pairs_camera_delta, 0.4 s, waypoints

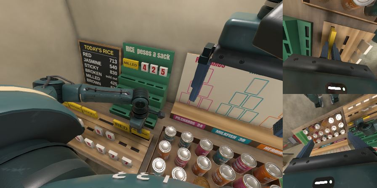R 144 22 201, 0 73 68, -83 -38 41, 110. L -4 167 609, 0 73 68, -42 62 -66, 11. Base. Head 34 43. Camera 624, 0 -73 -68

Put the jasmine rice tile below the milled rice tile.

R: position x=+0 y=+0 z=+0 | L: position x=+0 y=-72 z=-26 rotation rx=+0.0 ry=-0.1 rz=-0.7 grip=-5 | base forward=+0 left=+0 turn_left=+0.0 | head pan=-0.1 tilt=-0.1
